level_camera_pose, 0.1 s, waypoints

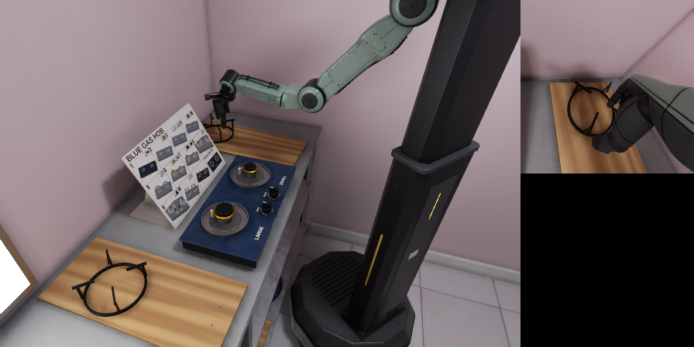R -172 741 1372, 0 100 0, -36 0 93, 45, tips 20 12 149, 19 100 150, 8 52 90, -13 49 80. Base. Camera 865, 1 61 80, 100 -1 0
R457685593500600500464500593045t500500500i500500500m500500500r500500500 B500500500

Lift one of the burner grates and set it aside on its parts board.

R456690593500600500464500593045m500501500 B500500501
